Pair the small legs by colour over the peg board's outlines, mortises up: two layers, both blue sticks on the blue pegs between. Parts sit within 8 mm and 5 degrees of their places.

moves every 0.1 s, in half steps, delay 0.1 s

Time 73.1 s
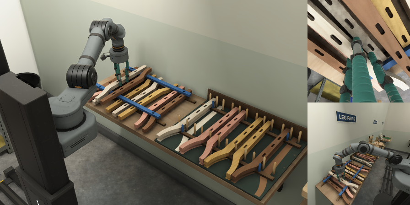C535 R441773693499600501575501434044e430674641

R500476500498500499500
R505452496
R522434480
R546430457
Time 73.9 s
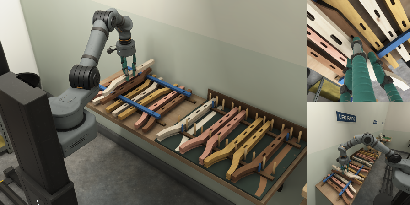C535 R458758677500600501575500434044e442655627

R592498413
R592498413
R594498414
R594500414
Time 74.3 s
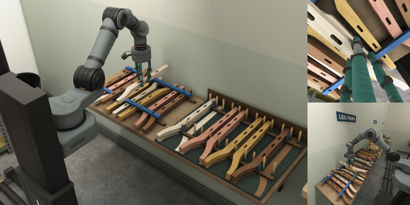C535 R478758659500600500575500434044e455650615

R592500413
R592498413
R592498413
R594500414
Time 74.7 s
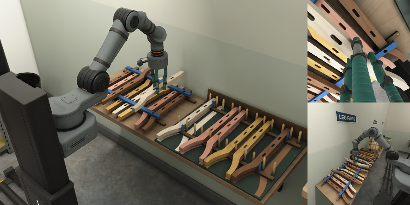C535 R498758640500600500575500434044e468649603

R594500414
R594498414
R593498416
R593500416
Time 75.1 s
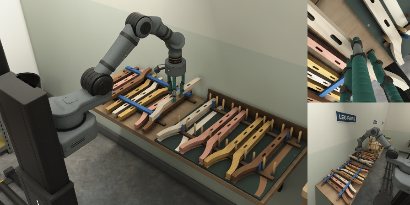C535 R519758621500600500575500434044e481652591

R590502417
R586504421
R566510440
R544516460
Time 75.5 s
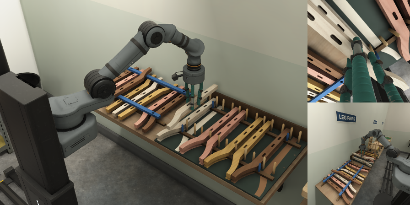C535 R538759603500600500575500434044e493658580

R520510484
R506502497
hold
hold
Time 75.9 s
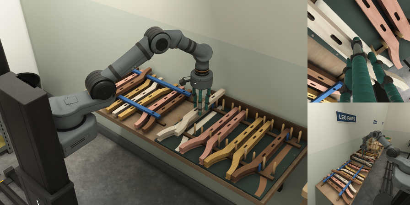C535 R542761600500600499575499434044e494660579

R499518502502500501500
R499536502502498501500
R499544502
R499544502
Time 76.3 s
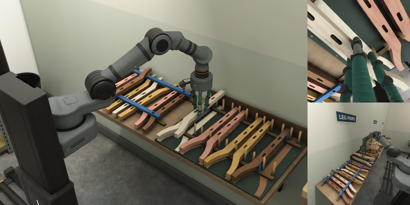C535 R542766600500600500576500435044e496663580

R500554500
R500558500500500500500
R502550501
R502532501
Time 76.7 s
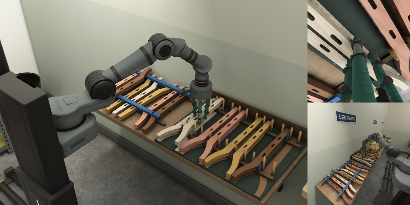C535 R542778600499600500576500435044e499671581

R500514500
hold
hold
R502500501
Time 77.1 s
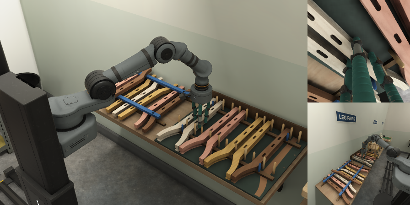C535 R542780600500600500576500435044e499672581

hold
hold
hold
R498502499500500500510
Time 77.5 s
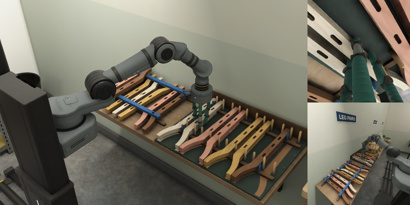C535 R543780600500600500576500435044e499672581

R498502499500500500506
R500500500
hold
R500498500
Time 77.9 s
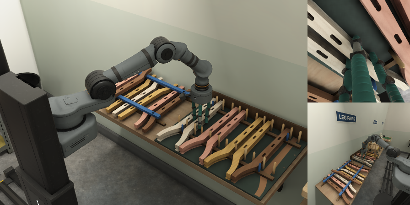C535 R543780600500600500576500435050e499672581

R498484499
R497462501
R488430509
R474408522499500502508
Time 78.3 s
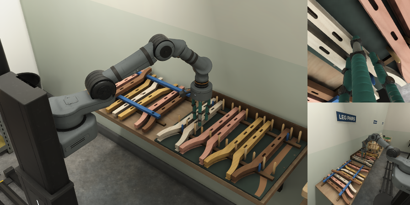C535 R542772601500600500576500435050e497665581

R450418546
R424446568
R409474580499502502500
R407492584
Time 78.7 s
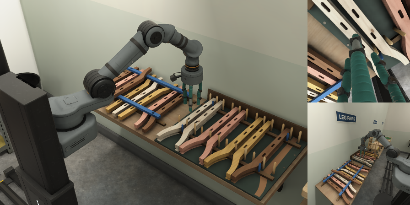C535 R527759614500600500575500434058e485653588

R404500585
R404502585
R406502586500502500500
R407502584
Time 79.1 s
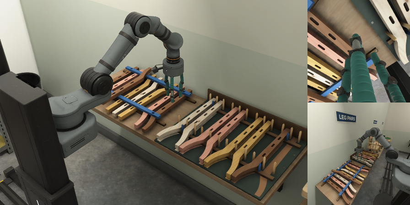C535 R506759633500600500575500434058e472650601

R407502584
R407502584
R406502586500500500500
R407502584
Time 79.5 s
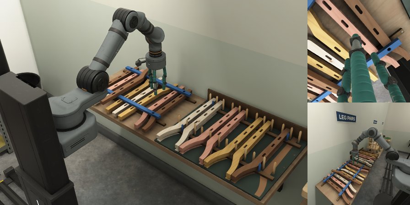C535 R486760651500600500574500433058e459650613

R407500584500502500500
R407500584
R407502584
R412502579
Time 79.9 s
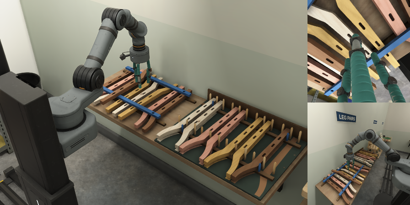C535 R465760669500600500574500432058e446654625

R429502564
R450502546
R473500524
R491500509502500501500
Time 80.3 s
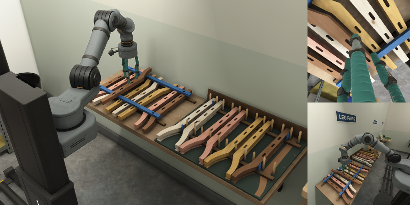C535 R453760680500600500574500432058e438658631

hold
hold
R502520501
R502540501
